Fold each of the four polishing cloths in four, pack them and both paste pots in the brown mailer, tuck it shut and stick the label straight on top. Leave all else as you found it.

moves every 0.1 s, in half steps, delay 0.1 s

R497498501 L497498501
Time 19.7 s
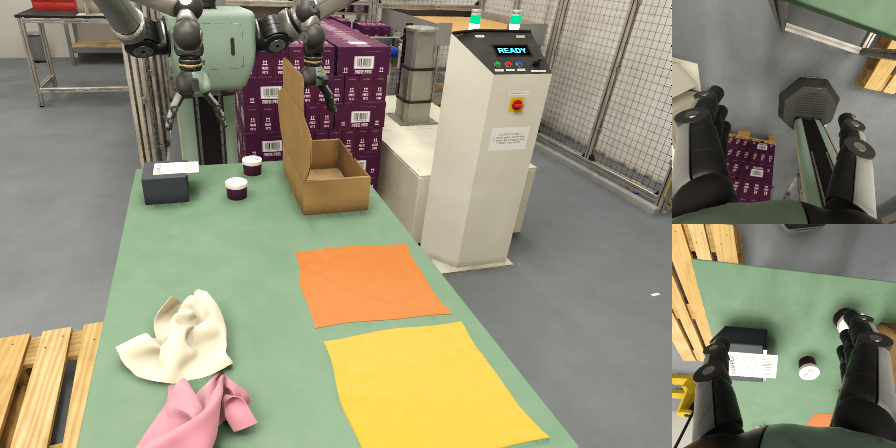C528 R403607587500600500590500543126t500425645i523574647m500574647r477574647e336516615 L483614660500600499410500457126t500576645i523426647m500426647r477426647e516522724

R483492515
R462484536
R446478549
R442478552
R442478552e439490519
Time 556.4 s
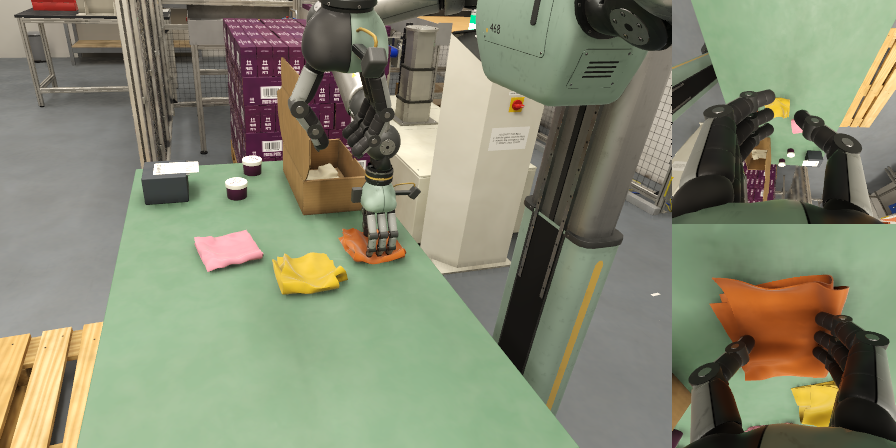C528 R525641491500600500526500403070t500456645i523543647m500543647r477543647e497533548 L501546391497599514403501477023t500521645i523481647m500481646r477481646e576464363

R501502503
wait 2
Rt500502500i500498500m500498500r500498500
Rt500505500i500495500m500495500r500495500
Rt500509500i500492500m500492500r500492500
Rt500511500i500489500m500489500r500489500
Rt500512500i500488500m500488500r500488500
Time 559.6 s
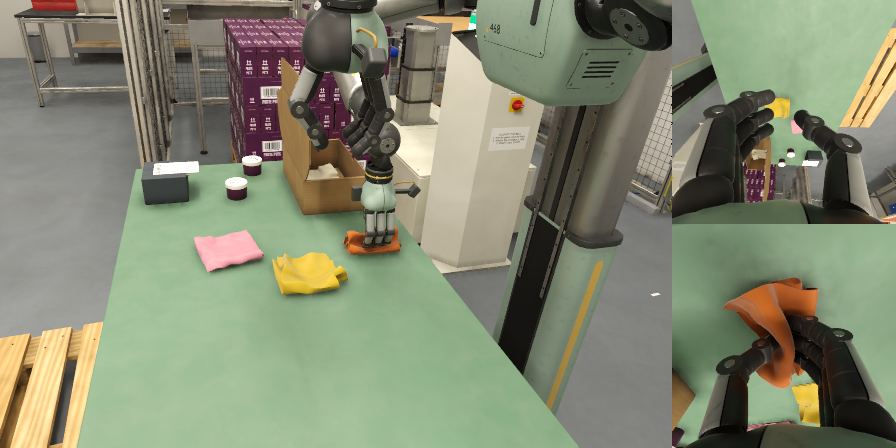C528 R525639492500600500526500403006t500488645i523509646m500511647r477509646e496532548 L501546391497599514403501477023t500521645i523481647m500481646r477481646e576464363

R502470501m500498500
R504472501
R504476501
R501482503
hold
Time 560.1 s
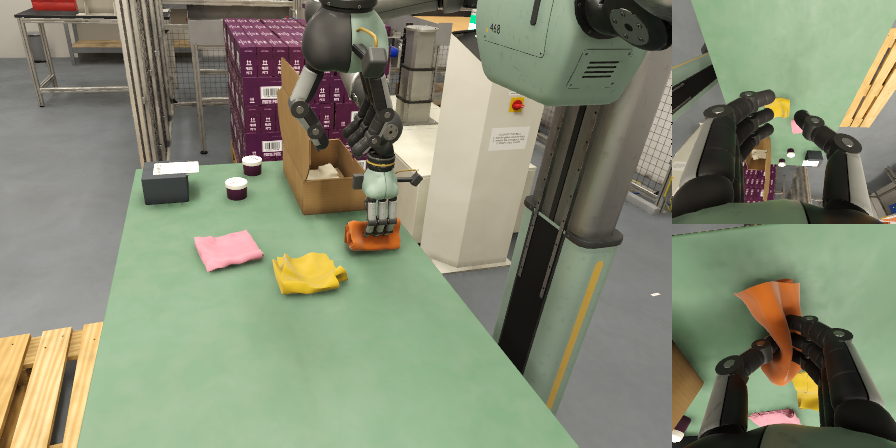C528 R526632492500600500526500403006t500488645i523509646m500511647r477509646e496528549 L501546391497599514403501477023t500521645i523481647m500481646r477481646e576464363

Rt500501500
hold
hold
R502498501
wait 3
R499482502
R499462504e495472502
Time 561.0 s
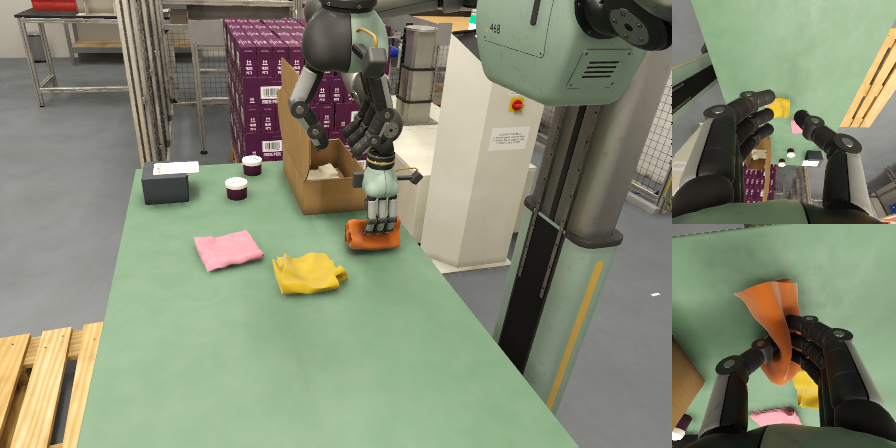C528 R526632491500600500526500403006t500487645i523509646m500511647r477509646e495528549 L501546391497599514403501477023t500521645i523481647m500481646r477481646e576464363

R496442509e492454510
R493428517
R486426529
R480438544e500436549
R474450559e506430561
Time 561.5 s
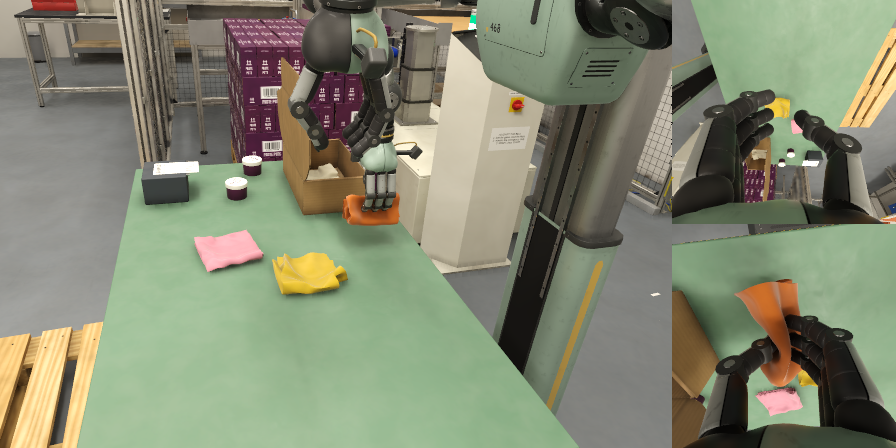C528 R523615496500600500526500403006t500487645i523509646m500511647r477509646e494512557 L501546390497599514403501477023t500521645i523481647m500481646r477481646e576463363

R472460569e514446577
R473470573e523466587
R471478577
R469484578502500501500
R471488577
